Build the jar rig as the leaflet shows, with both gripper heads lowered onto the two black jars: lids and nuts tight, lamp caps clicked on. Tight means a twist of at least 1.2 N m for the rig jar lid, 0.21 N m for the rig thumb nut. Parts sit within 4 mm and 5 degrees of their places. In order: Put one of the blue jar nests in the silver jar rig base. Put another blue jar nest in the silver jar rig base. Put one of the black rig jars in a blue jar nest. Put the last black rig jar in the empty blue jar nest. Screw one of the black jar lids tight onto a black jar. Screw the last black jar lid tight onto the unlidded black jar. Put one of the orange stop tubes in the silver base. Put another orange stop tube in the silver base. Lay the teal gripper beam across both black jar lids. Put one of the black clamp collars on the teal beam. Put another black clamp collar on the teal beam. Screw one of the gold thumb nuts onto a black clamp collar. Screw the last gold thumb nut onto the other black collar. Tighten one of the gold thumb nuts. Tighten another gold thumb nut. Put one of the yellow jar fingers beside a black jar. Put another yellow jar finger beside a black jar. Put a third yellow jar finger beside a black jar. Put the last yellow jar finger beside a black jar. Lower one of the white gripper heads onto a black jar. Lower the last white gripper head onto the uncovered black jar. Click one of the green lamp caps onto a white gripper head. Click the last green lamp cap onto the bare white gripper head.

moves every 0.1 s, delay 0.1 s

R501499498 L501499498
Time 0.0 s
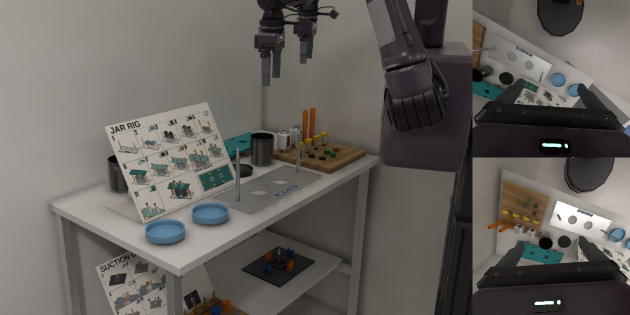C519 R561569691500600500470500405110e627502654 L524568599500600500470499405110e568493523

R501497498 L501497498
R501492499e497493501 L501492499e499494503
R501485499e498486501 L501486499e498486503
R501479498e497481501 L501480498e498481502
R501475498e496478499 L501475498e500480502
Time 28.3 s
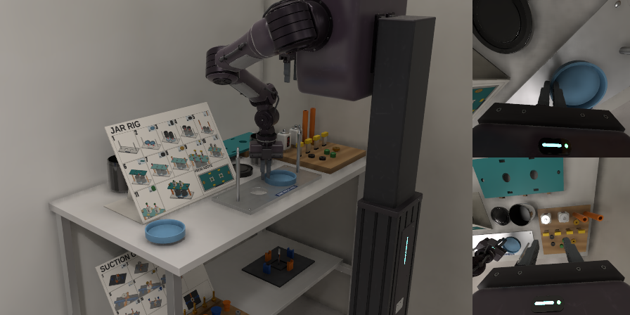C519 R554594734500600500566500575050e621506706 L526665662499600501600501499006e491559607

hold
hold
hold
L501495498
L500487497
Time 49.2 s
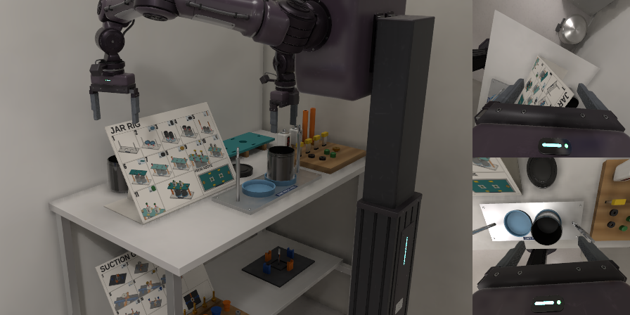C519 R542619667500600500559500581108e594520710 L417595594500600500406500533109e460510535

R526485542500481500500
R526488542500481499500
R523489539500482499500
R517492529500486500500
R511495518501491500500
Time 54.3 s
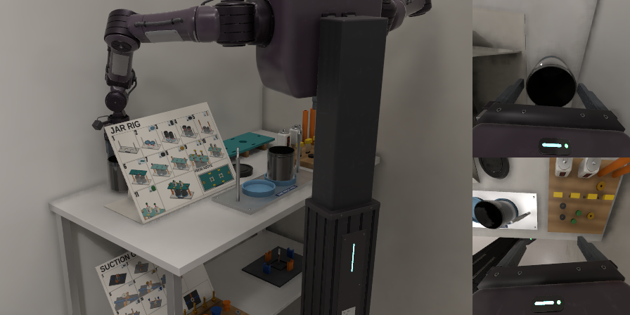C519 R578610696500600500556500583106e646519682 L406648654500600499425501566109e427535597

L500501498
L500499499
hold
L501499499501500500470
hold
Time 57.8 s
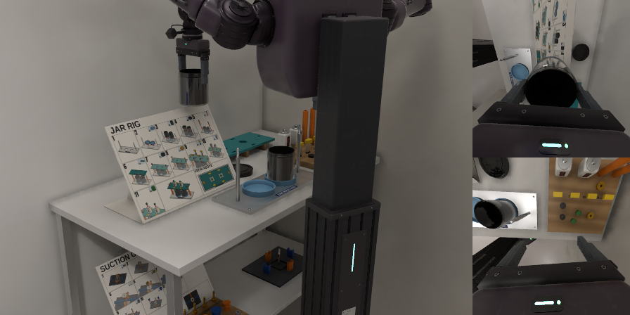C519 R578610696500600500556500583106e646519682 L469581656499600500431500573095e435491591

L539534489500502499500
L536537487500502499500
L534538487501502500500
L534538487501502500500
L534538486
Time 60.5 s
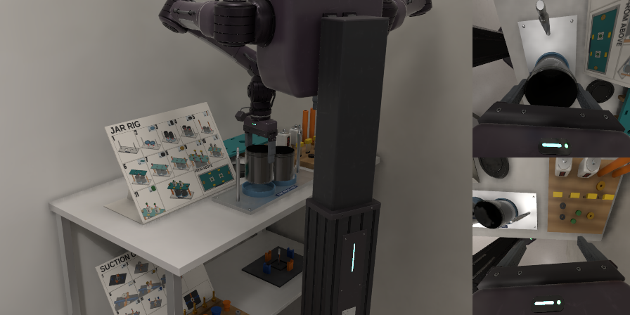C519 R578610696500600500556500583106e646518682 L519638639500600500438500579095e459526637

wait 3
L499504499
L497510499
L497511499
L499509499
L500508499
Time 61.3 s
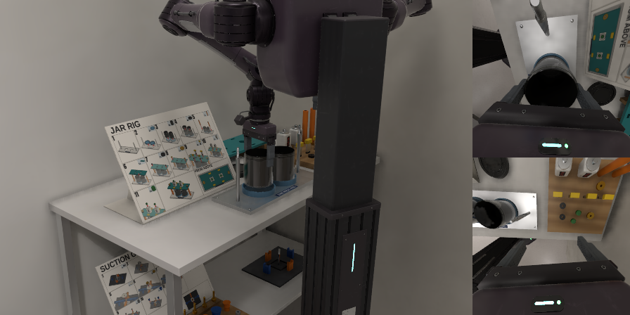C519 R578610696500600500556500583106e646518682 L518642639500600500438500579095e459529637

L500507499
L499507499
L499506499e501502501
L499503499e501500501
Le501499501
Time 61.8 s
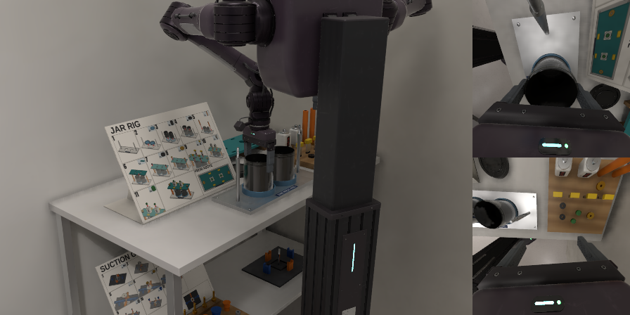C519 R578610696500600500556500583106e646518682 L518646640500600500438500579095e459532638

hold
L500499498
L500499498500500500514
hold
hold
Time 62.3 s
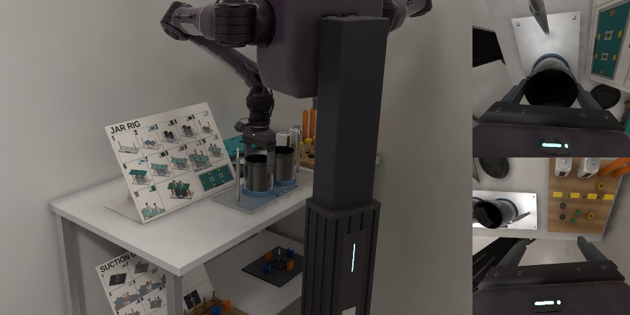C519 R578610696500600500556500583106e646519682 L519647639500600500438500579095e460532638

hold
hold
hold
L499499499
L499492499
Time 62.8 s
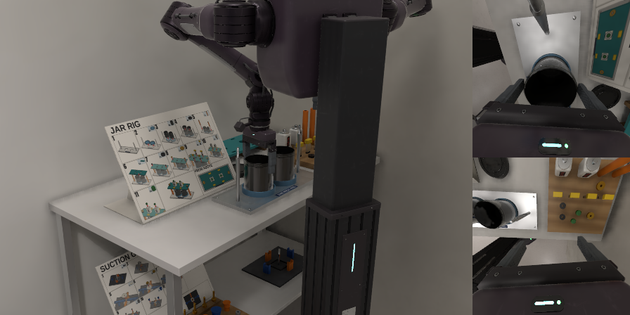C519 R578610696500600500556500583106e646519682 L519647639500600500438500579109e460532638

L499482499
L495468501
L488458504500499500500e485467488
L477458509e479463480
L468462513500498500500
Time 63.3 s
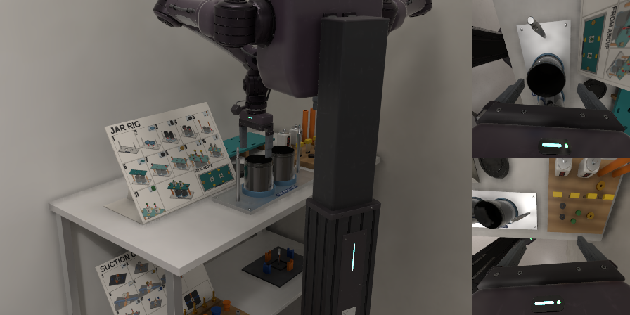C519 R578610696500600500556500583106e646519682 L516634641500600500438500578109e455522635

L463465514500498500500
L462466515500498500500
L462466516500498500500
L461466516500498500500
L461468516500498500500e488481470
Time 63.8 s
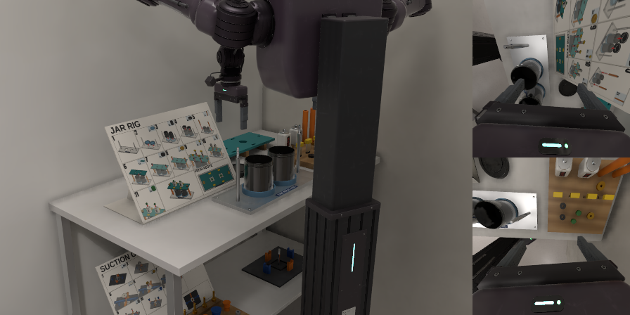C519 R578610696500600500556500583106e646519682 L494612651500600500435500576109e441506617

L460470516500497500500e491484474
L457474518500497500500e493489478
L454480519500497501500
L453485519500497501500
L452490519500497500500
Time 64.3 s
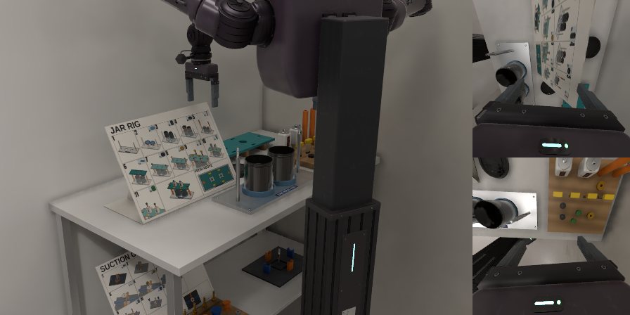C519 R578610696500600500556500583106e646519682 L471597661500600500431500572109e435499603

L451495520500497500500
L451500520500497501500e502501507
L451503520501498501500e502506511
L452506520501498501500e500514513
L454514518500497501500e501518517
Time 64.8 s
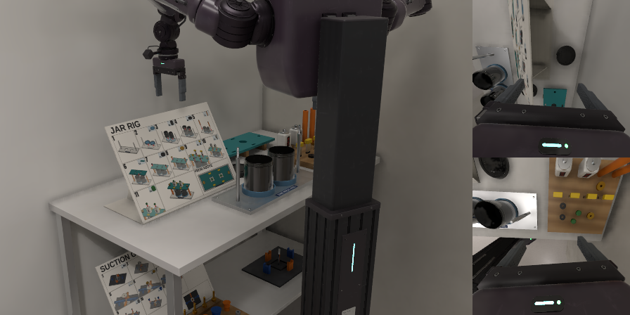C519 R578610696500600500556500583106e646519682 L444597673501600500427501569109e435500602

L460523516500497501500e502523520
L475536510e500531518
L489548504501499501500e498536513
L497553500e499535511
L500553499e502532512
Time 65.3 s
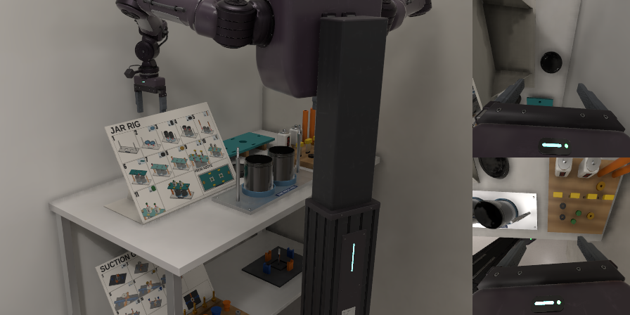C519 R578610696500600500556500583106e646519682 L428616680500600500425501566109e434514610

L502553499e505531514
L502553499
L501551500
L500548499e511538512
L501536498e510530509
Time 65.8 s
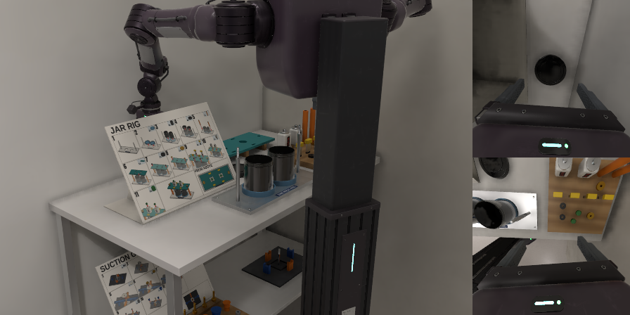C519 R578609696500600500556500583106e647519682 L429645680500600500425500566109e437532617

L501523497
L501510498
L501502499
hold
hold
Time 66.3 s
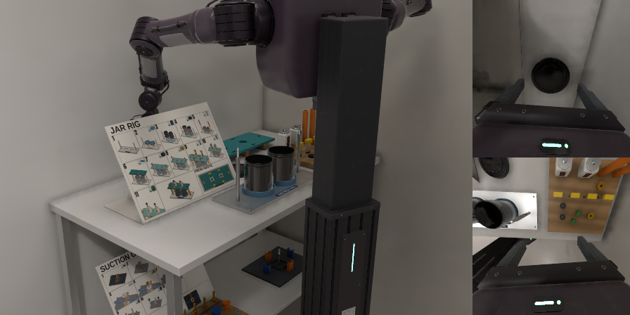C519 R578610696500600500556500583106e646519682 L429654680500600500425500566109e440541619

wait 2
L501506498
L501515498
L501524498
L501528498
L501525498
